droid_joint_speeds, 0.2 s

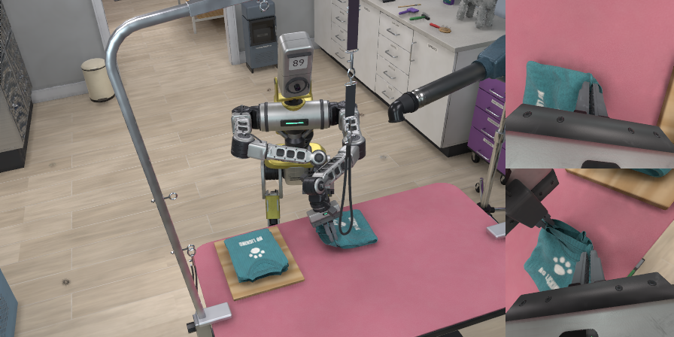R joints 99 0 -101 88 -119 82 120, 507 75 960, 62 -3 -79, -36 -90 -24, 5. L joints 94 3 -93 42 72 -91 -128, 634 119 959, 24 30 -92, 26 -93 -24, 4. Torso joints 375. Base. Camera 1960 -12 2189, -82 -8 -57, -4 100 -8

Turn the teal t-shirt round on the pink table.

[0.00, 0.00, 0.00, 0.01, -0.01, 0.00, 0.03, 0.94, 0.00, 0.00, 0.00, 0.00, 0.00, 0.00, 0.00, 1.00, 0.000, 0.000, 0.000, 0.00]
